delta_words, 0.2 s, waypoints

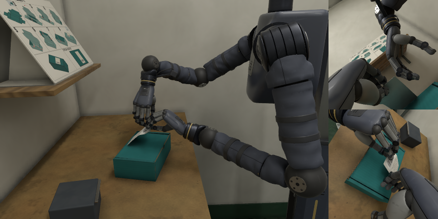R -74 358 977, 3 97 25, -30 24 -92, 57, tips 15 11 125, 21 82 126, 4 83 125, -13 84 122, -27 86 109. L -65 346 869, -91 36 20, 31 92 -25, 0, tips 15 -43 123, 20 -53 125, 2 -50 125, -11 -46 119, -28 -49 109. Base. Camera 487, -1 31 95, 100 4 0

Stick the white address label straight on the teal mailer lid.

R left 15 down 3 near 18 close 1t500500500i500500500m500500500r500500500l500500500 L right 11 down 17 near 2 tipleft 1t501476488i499517492m503512493r500500500l500499500 B500500500
